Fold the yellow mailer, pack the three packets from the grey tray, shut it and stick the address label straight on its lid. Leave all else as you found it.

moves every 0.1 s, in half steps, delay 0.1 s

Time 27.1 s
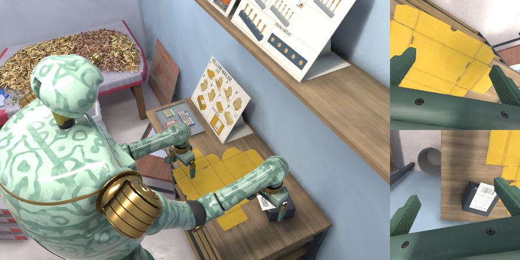C546 R555766412500600500432500574110e492728383 L479787475500600500433501574110e411736449

hold
R500498500
R502496499499500498500
R504494500497502497500
R507490501493502494500
R510484502491502491500e507498497
R512478503491504489500e511498495
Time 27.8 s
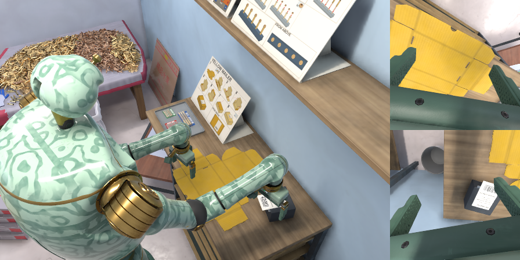C546 R557764412504600495433506574110e492728384 L479787475500600500433501574110e411736450

R516474502487504486500e512496497
R521468502486506482500e513494499
R521464504484506479500e514494498
R522460506483506477500e515494500
R524454505483508472500e517492499
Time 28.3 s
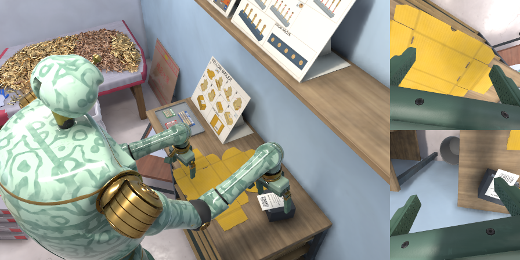C546 R562756413520596482440527575110e496727383 L479787475500600500433500574110e411736450

R525448507482510469500e518490496
R524442509482510464500e521490497
R523440512482510460500e522490495
R521434513484510454500e522490495
R519428513484510450500e524488494
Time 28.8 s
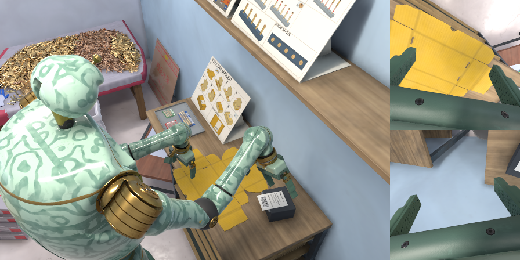C546 R568743416545583466458553574110e500724383 L479787475500600500433501574110e411736450

R514426516486510445500e525488493
R511424519489508441500e526486490
R505422522490506437500e526486490
R499418522490502432500e526486489
R495410524486494425500e528488483
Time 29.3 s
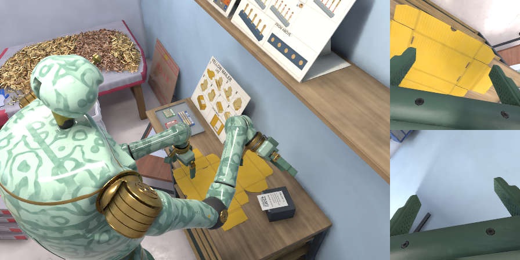C546 R571720421580539454503573568110e508720380 L479787475500600500433500574110e411736450

R493392525469482420500
R492382527443474425500e523494468
R492390532423476440500e516500467 L499498498
R493410538417484456500e509506470
R493428544415490466500e503510472
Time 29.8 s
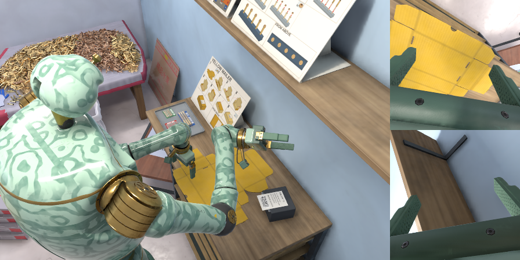C546 R569694429590468472540586532110e513719373 L479787475500600500433500574110e411736449

R490440552413494471500e500510471
R487454560413496471500e499510472
R482466569412496469500e499510472
R478482578411496467500e500510471
R473496582412496465500e500508471
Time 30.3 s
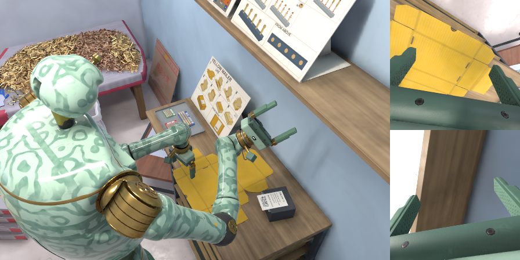C546 R565682446577438514563571469110e513722367 L479787475500600500433500574110e411736449

R469514584413494462500e500506471
R464526586413492462500e502504471
R458540584415488461500e503502472
R454550579421484461500e505500476
R448560575423480460500e508496479
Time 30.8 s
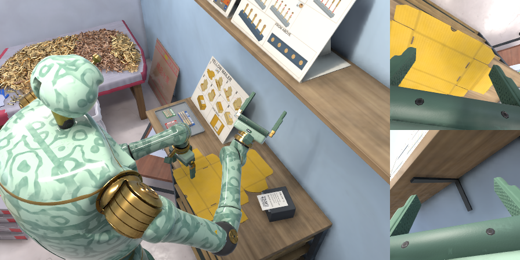C546 R554690468551445566582509444110e513723361 L479787475500600500433501574110e411736449

R444568566428476462500e511494480
R439572555430472461500e512492484
R436574544435468461500e513490485
R431574533437464462500e517488488
R430572520441460465500e518486492
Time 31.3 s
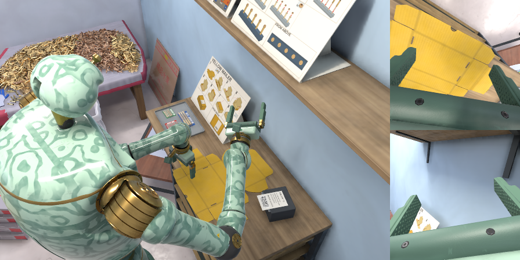C546 R538709482516483597585453478110e516721358 L479787475500600500433500574110e411736449

R431568507444458463500e519482494
R431560493451456463500e521480497
R435554481453454464500e522478499
R439548470456454465500e525476502
R444542462458452464500e524472505
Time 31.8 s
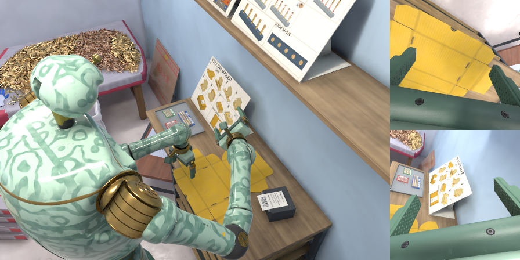C546 R521725480480528594563430534110e521716357 L479787475500600500433500574110e411736449

R454536455460454465500e523472507
R464530448462454464500e524470509
R474526441463456466500e524470509
R485520437466456467500e523470507
R495516434468458466500e521470508
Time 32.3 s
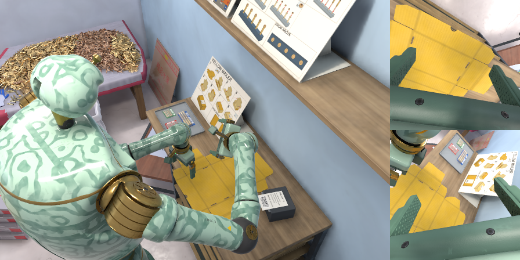C546 R513734466463564567519435574110e526709358 L479787475500600500433500574110e411736449

R503514433469460465500e518472507
R511508436471462469500e517472508
R516504438473462468500e517472508
R522500440474464470500e514474507
R527496442476468471500e513476505
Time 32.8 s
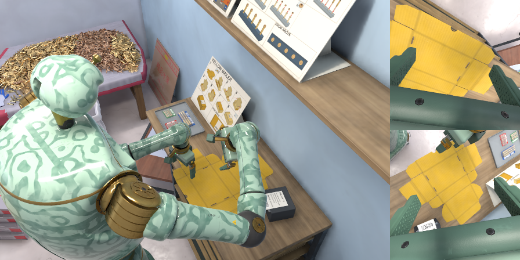C546 R515737451467586538480454586110e530704359 L479787475500600500433501574110e411736449

R531492447477470473500e512478503
R531490451480472474500e511480504
R532488458483474477500e509480505
R531486462484476479500e508482503
R531486467485478480500e509482505
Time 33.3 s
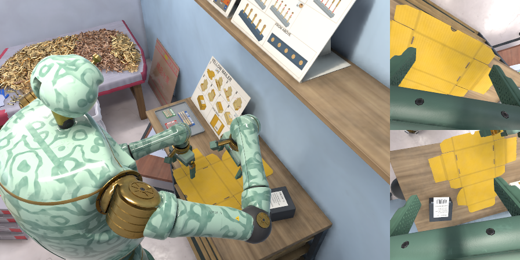C546 R524735438482597515451478584110e533698359 L479787475500600500433501574110e411736449

R527486473486480482500e507486506
R524486476488482483500e506486504
R522488480490486487500e505488502
R519490483493490488500e504490500
R515490489494492492500e503494501
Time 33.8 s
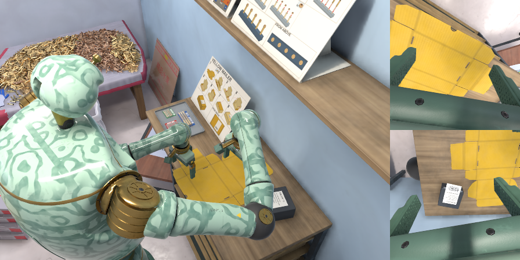C546 R531732431497600502435496576110e535694359 L479787475500600500433500574110e411736449

R509492491495494493500e501496502
R507496495496496495500
hold
hold
hold
Le495500518
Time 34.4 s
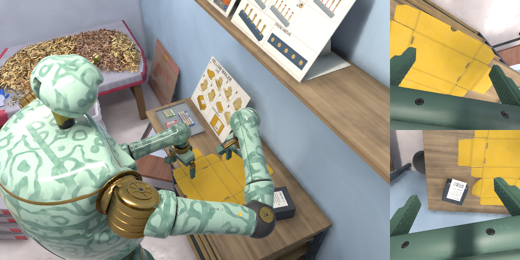C546 R533731430500600500433500574110e535694360 L479787475500600500433501574110e411736449

Le485498546
Le481494565
Le483488571
Le487482574
Le490476577
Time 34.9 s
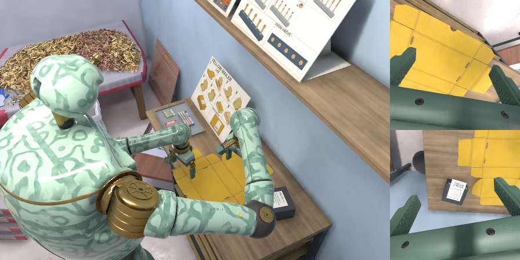C546 R533731430500600500433500574110e535694360 L479787475500600500433500574110e407733465

L498500501e494470575
Le499464572
Le504460568
Le509456564
Le513452560
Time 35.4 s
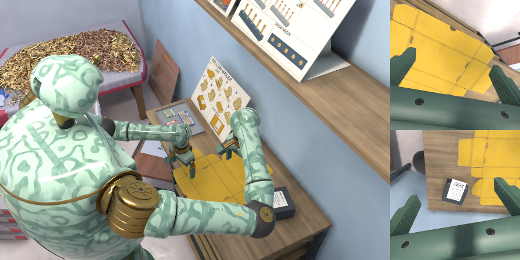C546 R533731430500600500433500574110e535694360 L479787475500600500433500574110e407724482

L498488505e512450556
L492456521e497456552
L487424534e484458549
L485410540
L485408540
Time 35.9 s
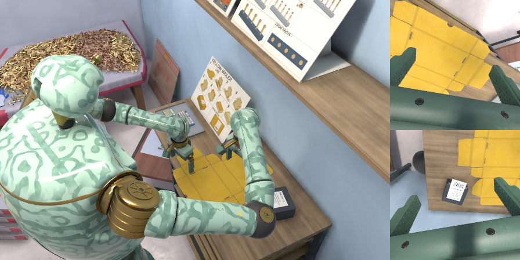C546 R533731430500600500433500574110e535694360 L477779479500600500433500574110e407715493

L487408539
L487408539
L486408541501498502500
L485410540
L485408540
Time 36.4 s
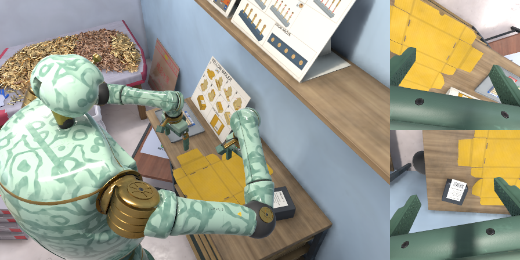C546 R533731430500600500433500574110e535694360 L473756489501600500433500574110e402703504

L485406540498500501500
L485408540
L488418536
L492452521
hold
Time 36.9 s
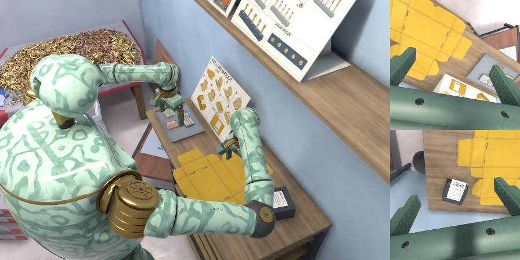C546 R533731430500600500433500574110e535694360 L469733499501600500433500574110e398688512

hold
hold
hold
R499504498e507494495 L499504498e501502502
R499512498e512490493 L500512500e500502504
R500522500e513496494 L500522500e501506506
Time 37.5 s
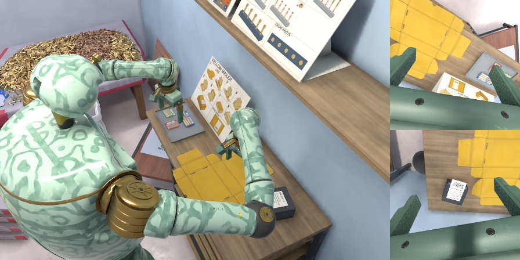C546 R533732430500600500433500574110e536693359 L469732500500600500433500574110e398687513

R500530500e511506495 L500530500e499512507
R500540500e511516495 L498540501e499520507
R500544500e511522495 L498544501e501526506
R500552500e509528496 L499552498e501534506
R499554498e507534497 L499554498e502538504
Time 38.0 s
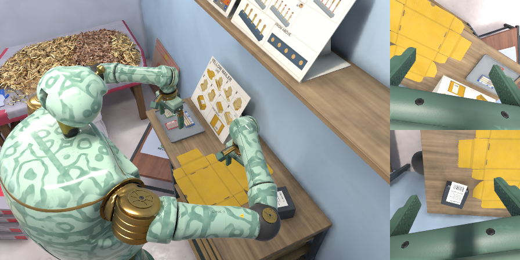C546 R533742430500600500433501574110e539697358 L469742500500600500433500574110e398693515

R499548498e505534498 L500546500e502536504
R500542500e505532498 L500542500e502534504
R498536501e506528499 L500538500e502532505
R499540498e506532499 L500542500e502534505
R499540498e506534499 L500540500e502536505
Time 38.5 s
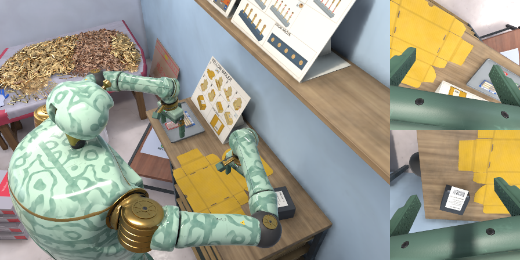C546 R533754430500600500433500574110e540706358 L469754500500600500433500574110e399702516

R500542500e506534499 L499542498e502536505
R498542501e506534499 L497540499e502536505
R498540501e506534499 L498540501e502536505
R500540500e506534499 L500540500e502536505
R500540500e506532499 L499538498e502534505
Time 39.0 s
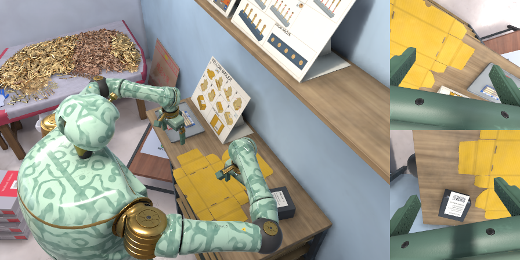C546 R533765430500600500433500574110e542715358 L469765500500600500433500574110e399711518

R499538498e506532499 L499538498e502534505
R499536498e506532499 L500538500e502534505
R499540498e506534499 L500540500e503534507
R500540500e507534501 L500538500e503534507
R500538500e509534500 L500538500e503536507
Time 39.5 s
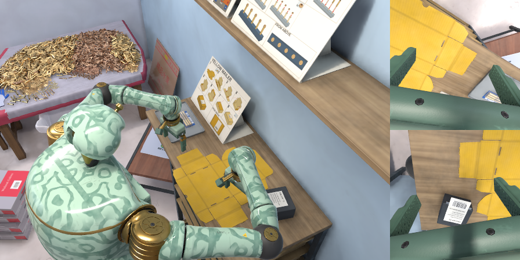C546 R533776430500600500433500574110e544723358 L469776500500600500433500574110e399720519

R498538501e509534500 L498540501e503536507
R497542499e509536500 L497542499e503538507
R500540500e509536500 L499540498e503538507
R500542500e509536500 L499542498e506538508
R499542498e510538502 L499544498e504538509
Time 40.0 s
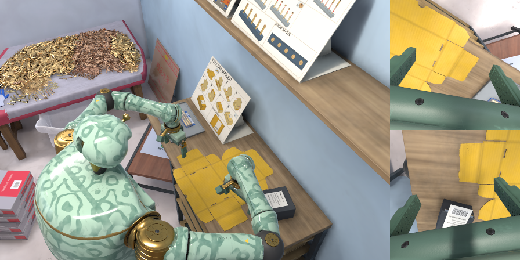C546 R533787430500600500433500574110e546733359 L469787500500600500433500574110e400730521

R499542498e509538500 L500542500e504538509
R500540500e510534502 L500538500e504536509
R500540500e510532502 L500538500e504534509
R497540499e510532502 L497538499e504532509
R500532500e512528501 L497534499e504530509
